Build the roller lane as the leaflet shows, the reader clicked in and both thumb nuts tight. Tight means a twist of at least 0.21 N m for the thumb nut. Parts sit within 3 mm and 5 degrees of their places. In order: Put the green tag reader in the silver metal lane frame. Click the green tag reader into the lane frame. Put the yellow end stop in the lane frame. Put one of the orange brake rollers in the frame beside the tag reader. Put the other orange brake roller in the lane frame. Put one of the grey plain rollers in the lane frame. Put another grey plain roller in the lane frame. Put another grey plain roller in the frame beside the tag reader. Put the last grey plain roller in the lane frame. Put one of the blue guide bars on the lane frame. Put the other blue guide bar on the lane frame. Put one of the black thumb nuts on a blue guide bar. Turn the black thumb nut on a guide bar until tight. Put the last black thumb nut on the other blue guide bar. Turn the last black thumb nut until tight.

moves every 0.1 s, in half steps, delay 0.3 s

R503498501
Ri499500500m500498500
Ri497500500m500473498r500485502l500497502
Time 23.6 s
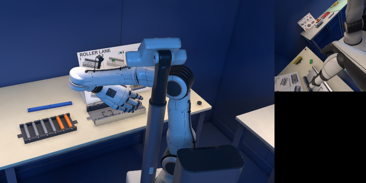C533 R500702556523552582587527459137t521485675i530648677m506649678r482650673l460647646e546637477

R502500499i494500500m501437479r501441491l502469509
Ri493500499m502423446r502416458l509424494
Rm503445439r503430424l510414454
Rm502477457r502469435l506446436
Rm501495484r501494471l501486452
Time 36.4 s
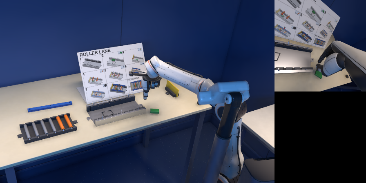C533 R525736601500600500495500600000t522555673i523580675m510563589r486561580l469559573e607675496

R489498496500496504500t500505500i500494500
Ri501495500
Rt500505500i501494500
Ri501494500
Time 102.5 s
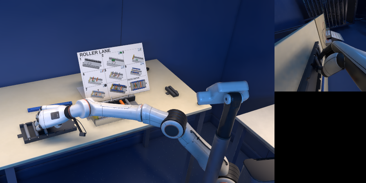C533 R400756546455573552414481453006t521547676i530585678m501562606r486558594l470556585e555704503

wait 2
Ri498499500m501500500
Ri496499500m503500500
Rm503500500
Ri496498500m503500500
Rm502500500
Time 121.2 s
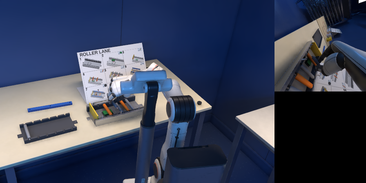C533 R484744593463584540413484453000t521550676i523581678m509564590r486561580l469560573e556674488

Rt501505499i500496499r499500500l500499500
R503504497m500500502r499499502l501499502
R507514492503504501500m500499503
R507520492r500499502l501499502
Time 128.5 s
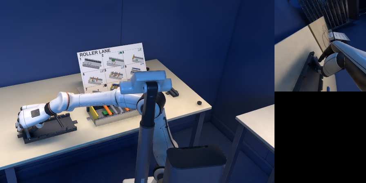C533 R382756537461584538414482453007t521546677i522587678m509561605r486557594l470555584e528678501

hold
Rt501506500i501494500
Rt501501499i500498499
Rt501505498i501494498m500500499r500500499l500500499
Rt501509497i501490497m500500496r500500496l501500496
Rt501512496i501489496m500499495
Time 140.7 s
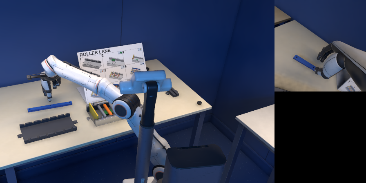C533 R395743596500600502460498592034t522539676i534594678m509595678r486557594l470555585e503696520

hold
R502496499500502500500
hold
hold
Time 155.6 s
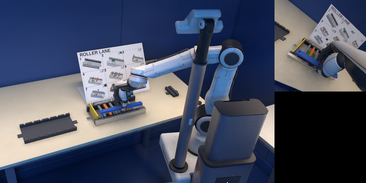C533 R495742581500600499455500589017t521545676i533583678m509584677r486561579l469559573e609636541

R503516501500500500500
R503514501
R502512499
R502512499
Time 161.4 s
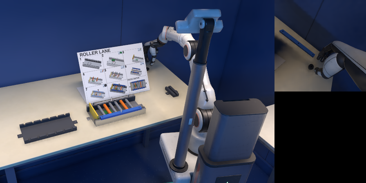C533 R537749728499600499444500583035t521538676i534594678m509594678r486557593l469555585e585667607

hold
R498496496
R497500497
R488506499502500499500
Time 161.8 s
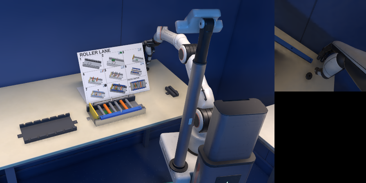C533 R531751736499600500452500588035t521538676i534594678m509594678r486557593l469555585e582673611

R479512496
R471514493502500499500
R470510492
R467504486
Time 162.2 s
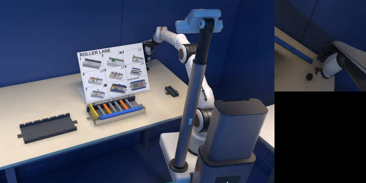C533 R529751736499600501452498588035t521538676i534594678m509594678r486557593l469555585e581673611

R468500482
R467498480
R467498480502500499500
R467502480
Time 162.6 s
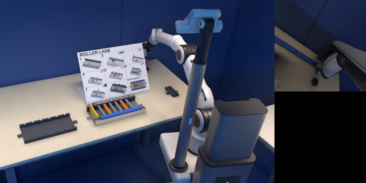C533 R522754734499600502452498588035t521538676i534594678m509594678r486557593l469555585e578674610

R472508482
R484514488
R493516494
R498510496
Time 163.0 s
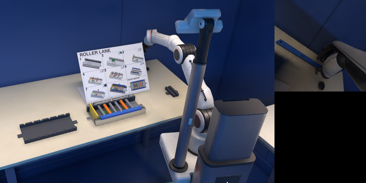C533 R515755730500600502452498588035t521538676i534594678m509594678r486557593l469555585e575673608

hold
hold
hold
hold
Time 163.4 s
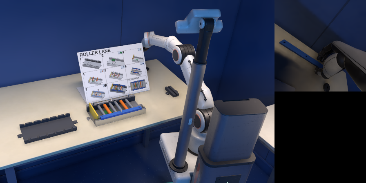C533 R512758729500600502452498588035t521538676i534594678m509594678r486557593l469555585e573673608

R503496497
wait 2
R501498497
hold
Rt500502500i500497500m500498500
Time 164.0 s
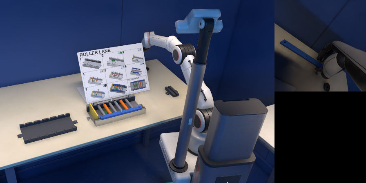C533 R512758728500600502452498588035t521538676i534594678m509594678r486557593l469555585e574673608

Rt500505500i500495500m500496500
Rm500496500
Rt500504500i500495500m500495500
Rt500504500i500495500m500495500
Rt500504500i500495500m500495500
R502498499t500504500i500495500m500495500
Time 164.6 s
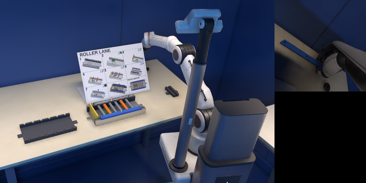C533 R512758728500600502452498588027t521542676i534590678m509591678r486557593l469555585e574673608

Rt500499500i499500500m500495500
Rt500504499i499497499m499499499l501500499
Rt501514496i499494498m499496498r500500497l501501497
Rt502522493i499490496m499493496r500500496l501501496
Rt502523493i498489496m500491496r500500496l501501496
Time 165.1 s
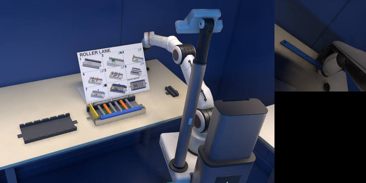C533 R512758728500600502452498588020t521544677i534585678m509584678r486557593l469555585e573673608

Ri498488496m500490496r500500496l501501496
Rr500500496l501501496
Rr500501496
Rr499501496l500501497
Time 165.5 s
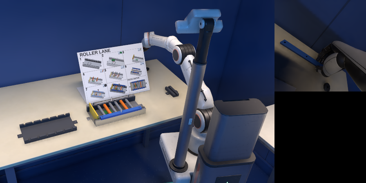C533 R512758728500600502452498588016t521547676i534585678m509584677r486557590l470556581e573673608

hold
R502496499r499501496l500501497
R504486498
R507476501r500501497l500501497
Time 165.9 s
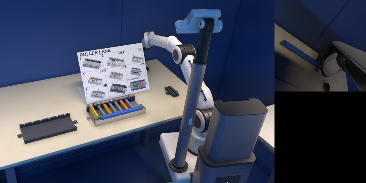C533 R512758728500600502452498588016t521547676i534584678m509584677r486558584l470558576e573673608

R522476510
R539484518t503522493r500502499
R550490524
R551490525
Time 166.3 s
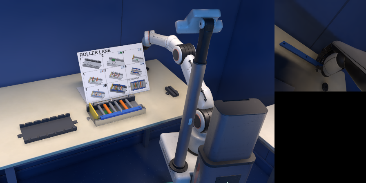C533 R513755729500600503452498588016t521547676i534584678m509584677r486559580l469559573e574672607

R549488522r499502499
R548482518
R547476516
R541476514
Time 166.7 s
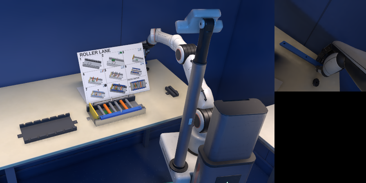C533 R523753734500600502452498588016t521547676i534584678m509584677r486560580l469559572e578673610

R526484508
hold
hold
hold
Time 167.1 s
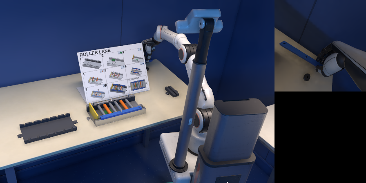C533 R531749738500600502452498588016t521547676i534584678m509584677r485561579l469559572e582673611

hold
R532488494498494501500
R565478488497486503500
R587472485497482503500
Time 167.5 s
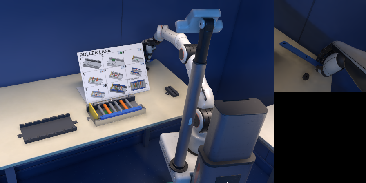C533 R532749738500600502452498588016t521547676i534584678m509584677r485561579l469559572e582673611

R590472480496480502500
R588474472495480502500
R588472461495482502500
R581474446495484502500
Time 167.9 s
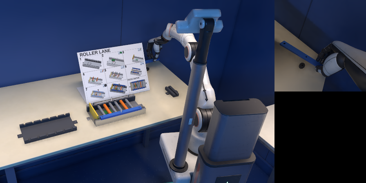C533 R544745736499600501444498583016t521547676i534584678m509584677r485561579l469559572e588670610

R574474434496486502500
R566476422496490502500
R555478412496492500500
R548480406497492499500
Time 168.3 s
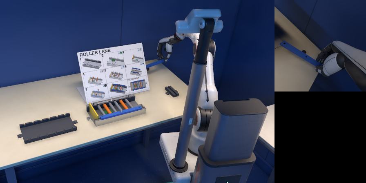C533 R564740726498600499433499574016t521547676i534584678m509584677r485561579l469559572e597663605

R538482404
R523484400496498500500
R507484398
R487486398496502500500
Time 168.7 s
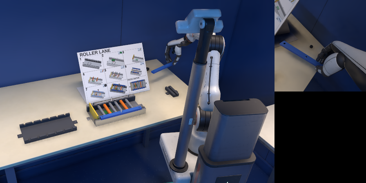C533 R575736707498600500428498570016t521547676i534584678m509584677r485561579l469559572e603650590

R471490401496506500500
R453492405495508498500
R443494412497510499500
R437494412497510499500
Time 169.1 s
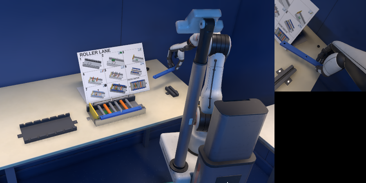C533 R576733688497600499429499570016t521547676i534584678m509584677r485561579l469559572e603641570

R436494415497510499500
R434496422498512501500
R432498425498510501500
R430498426498508501500
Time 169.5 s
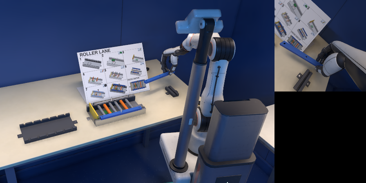C533 R562732666498600499436500576016t521547676i534584678m509584677r485561579l469559572e601637550

R427498430498510501500
R423498436498508501500
R418500438496506502500
R415500442497506503500
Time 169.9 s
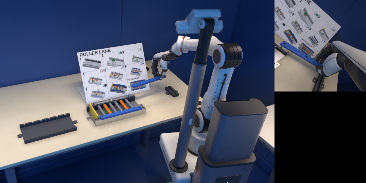C533 R547732650498600499442500582016t521547676i534584678m509584677r485561579l469559572e604636535

R415502446499506503500
R413502447499506503500
R412502450499506503500
R412502450497506503500
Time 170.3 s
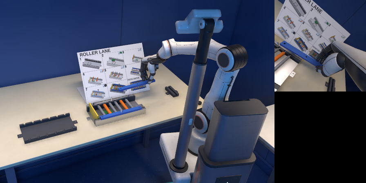C533 R531732638498600498446500584016t521547676i534584678m509584677r485561579l469559572e608637532

R414502449497504503500
R422506454499504503500
R434514460499504503500
R458526475
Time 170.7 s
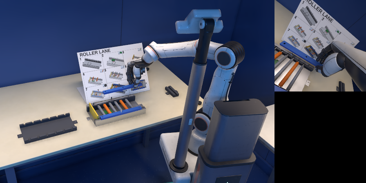C533 R508733626498600498450500587016t521547676i534584678m509584677r485561579l469559572e607636537

R483532490
R497522497
R502506499
hold
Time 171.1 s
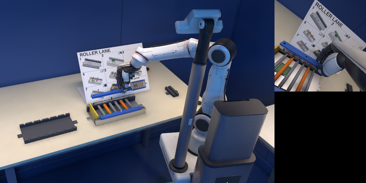C533 R496738618498600498452500588016t521547676i534584678m509584677r485561579l469559572e601636543

hold
hold
hold
R503500501
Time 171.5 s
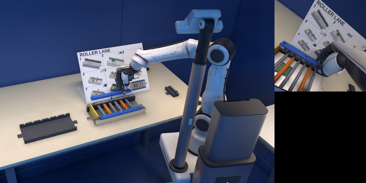C533 R495739618497600498452500588016t521547676i534584678m509584677r485561579l469559572e599636543

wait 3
R504504500
R504510500
R504512500
R502510499500500500500
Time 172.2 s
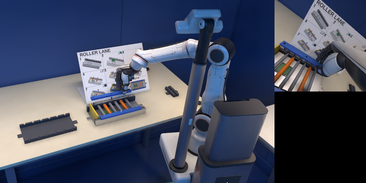C533 R495740618497600498452500588016t521547676i534584678m509584677r485561579l469559572e599636543

R502510499
R502510499
R503508501
R503508501
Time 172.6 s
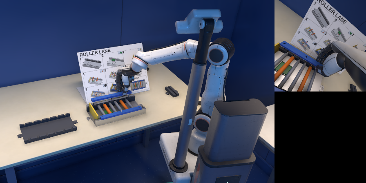C533 R496743618497600498452500588016t521547676i534584678m509584677r485561579l469559572e598636544

hold
hold
hold
R504506498
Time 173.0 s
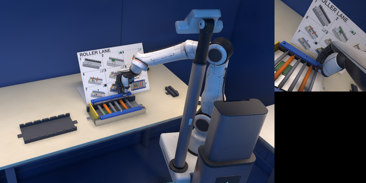C533 R496745618497600498452501588016t521547676i534584678m509584677r485561579l469559572e597636545

R503512497
R502514499
R502510499
R502506499
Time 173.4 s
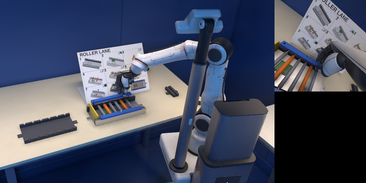C533 R496745618497600498452500588016t521547676i534584678m509584677r485561579l469559572e597636545

hold
hold
hold
Rt502511497i499494498m499495498
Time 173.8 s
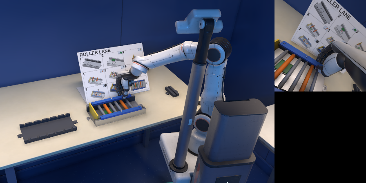C533 R496749618497600498452501588016t521547676i534584678m509584677r485561579l469559572e596636545

Rt500501500i500499500m500499500
R503498501t500499500i500501500m500501500
Rt500499500i500502500m500502500
Rt500499500i500502500m500502500
Rt500498500i500503500m500503500
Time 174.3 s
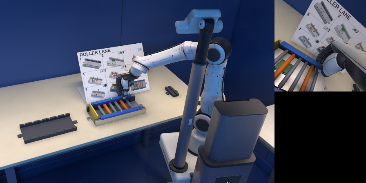C533 R496749618497600498452500588018t521546677i534585678m509585678r485561579l469559572e596636545

Rt500493500i500508500m500508500r500497504l501498504
Rt500494500r500498504l500498504
Rr500497509l501498508
Rr500500506l501499506
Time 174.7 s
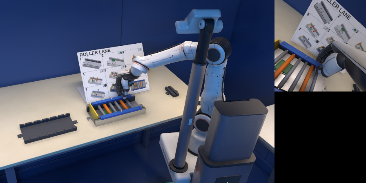C533 R496749618497600498452500588023t521544677i534588678m509588678r485561579l469559572e596636545

Rr500499504
Rr500500503l500500502
R504482500r500500503l500500503
R507450501500498500500r500500503
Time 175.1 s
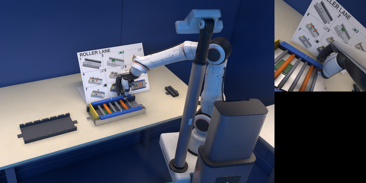C533 R496749618497600498452500588035t521538677i534594678m509594678r486558588l469556581e596636545

R525438513500494500500r500500503l501500502
R557452529500488500500r500499502l501499501
R578476542500484500500
R583490544502482499500
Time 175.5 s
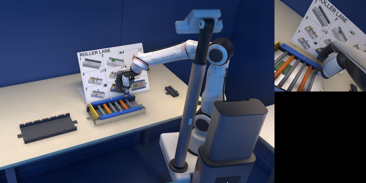C533 R497742619497600498451500587035t521538677i534594678m509594678r486558592l469556584e599636544

R581498543502482499500
R578500542502484499500
R575498541502484499500
R576500538501484497500
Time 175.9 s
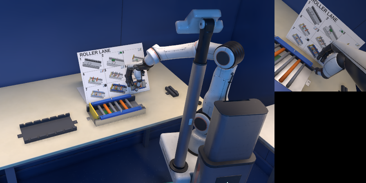C533 R513737627497600499441499581035t521538677i534594678m509594678r486557593l470555585e606636537

R577500536502484499500
R581500534502482499500
R591500532502482499500
R603500529501480497500
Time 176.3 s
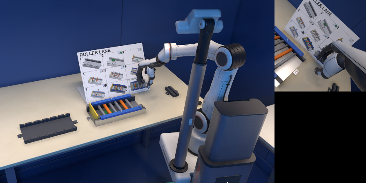C533 R530737636497600499431499573035t521538677i534594678m509594678r486557593l470555585e607637534

R607500520501480497500
R607502509501480497500
R609504499499482498500
R607506489499482498500
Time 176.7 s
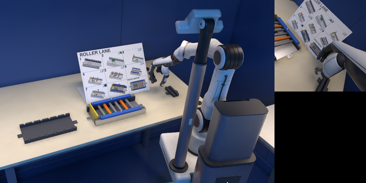C533 R547737642497600500423498564035t521538677i534594678m509594678r486557593l470555585e604637533

R609506480498482496500
R605506470497484497500
R604506462497484497500
R605506460496484495500
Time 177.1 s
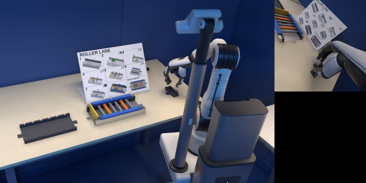C533 R574738642496600502414495551035t521538677i534594678m509594678r486557593l470555585e602637533

R600508460496486495500
R598512460496486495500
R577524468494488496500
R559538476494490496500
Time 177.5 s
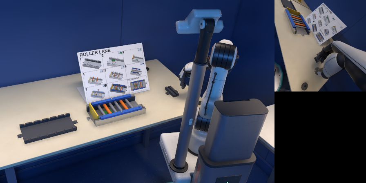C533 R596739634495600503409495540035t521538677i534594678m509594678r486557593l470555585e600636535

R533550485
R512550492
R503532497
hold
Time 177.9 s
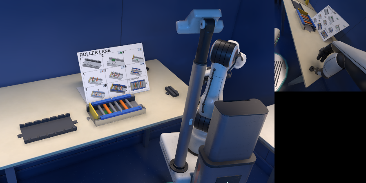C533 R612745628495600502406495534035t521538677i534594678m509594678r486557593l470555584e601636540

hold
hold
hold
hold
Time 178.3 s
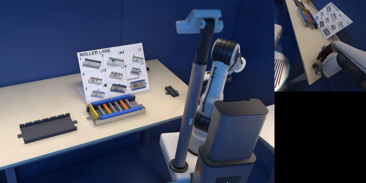C533 R613750628496600500406497533035t521538677i534594678m509594678r486557593l470555584e603636544

R499500498
R497500499
hold
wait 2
R501510497
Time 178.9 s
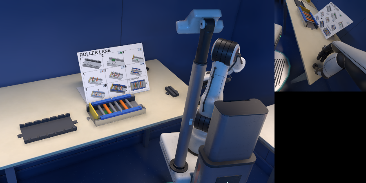C533 R612750628497600500406497533035t521538677i534594678m509594678r486557593l470555584e603636544

R502522495501500497500
R503526497
R502522499
R502522499
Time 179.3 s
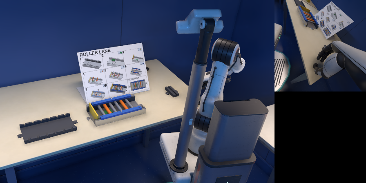C533 R612751628497600500406497533035t521538677i534594678m509594678r486557593l470555584e603636544

R499520498
hold
R500502500
hold
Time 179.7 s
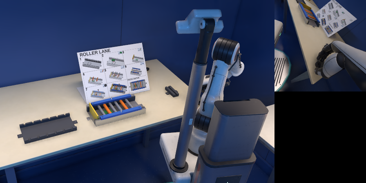C533 R613757627498600500406498533035t521538677i534594678m509594678r486557593l470555584e605636547

hold
Rt500506500i499494500m500495500
hold
Rt500506500i500494500m500495500
Rt500505500i500494500m500495500
Rt500505500i500494500m500495500
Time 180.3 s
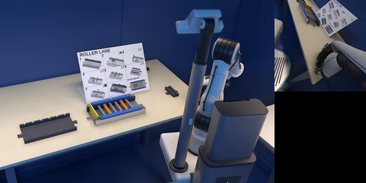C533 R613758627498600501406498533033t521539677i534593678m509593678r486557593l470555584e605636547

Rt500500499i500499500m500499500
Rt501507498i499497499m499498499r500500499
Rt501513496i499495498m499496498r500500496l501501497
Rt502517495i499492497m499494497l501501496
